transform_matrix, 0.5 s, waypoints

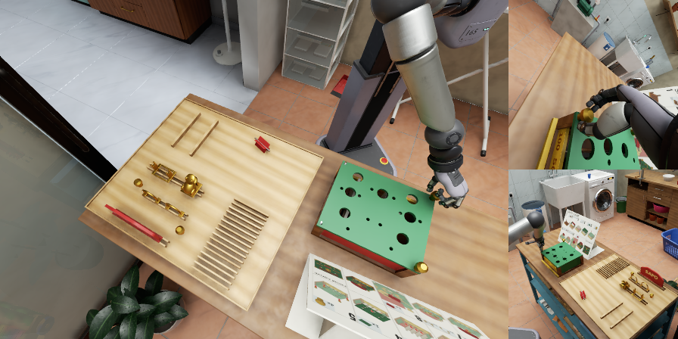R 477 -239 117, 0 1 -100, 94 34 0, 28, tips 13 19 104, 20 60 105, 5 59 105, -8 34 55. Base. Camera 605 -759 748, -47 11 -88, 27 96 -3
matrix: -0.335 0.942 -0.002 0.477 0.942 0.335 0.006 -0.239 0.007 0.000 -1.000 0.117; gripper: 0.028; thumb: 0.013 0.019 0.104; index: 0.020 0.060 0.105; middle: 0.005 0.059 0.105; ring: -0.008 0.034 0.055
base: 0.000 0.000 0.000

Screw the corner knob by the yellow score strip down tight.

matrix: 0.018 1.000 -0.009 0.477 1.000 -0.018 0.010 -0.239 0.010 -0.009 -1.000 0.117; gripper: 0.006; thumb: 0.013 0.020 0.105; index: 0.020 0.052 0.105; middle: 0.005 0.055 0.105; ring: -0.008 0.034 0.054
